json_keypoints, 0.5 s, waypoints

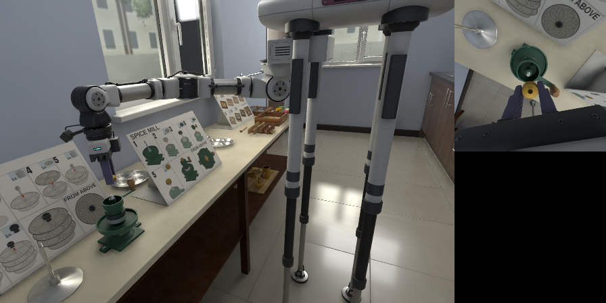R 529 607 206, -1 -1 -100, 69 -72 -1, 27. Base. Camera -82 1015 515, 45 -82 -36, -88 -46 -6
{"arm": {"points": [530.9, 607.4, 325.7, 512.9, 623.5, 205.8, 545.4, 589.9, 205.6]}, "base": [0.0, 0.0, 0.000]}

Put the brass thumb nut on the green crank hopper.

{"arm": {"points": [533.9, 615.1, 292.4, 526.2, 622.4, 172.5, 540.1, 608.0, 172.3]}, "base": [-0.1, -0.2, 0.000]}
